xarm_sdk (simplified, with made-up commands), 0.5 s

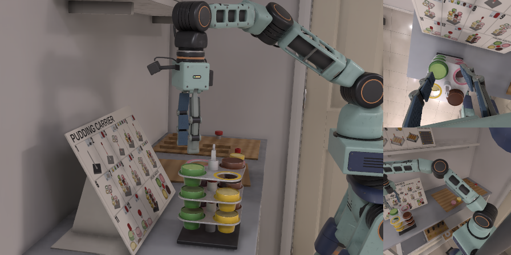R 507 413 236, 0 0 -100, 45 -90 0, 67. Base. Camera 368 1407 474, 13 -97 -20, -99 -14 3
arm.set_servo_cartesian([506.7, 413.1, 235.6, -179.9, -0.2, 26.4])
arm.set_gripper_position(413)
base.move(0.0, 0.0, 0.0)

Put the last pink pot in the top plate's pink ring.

arm.set_servo_cartesian([506.9, 300.0, 210.3, -180.4, -0.2, 20.1])
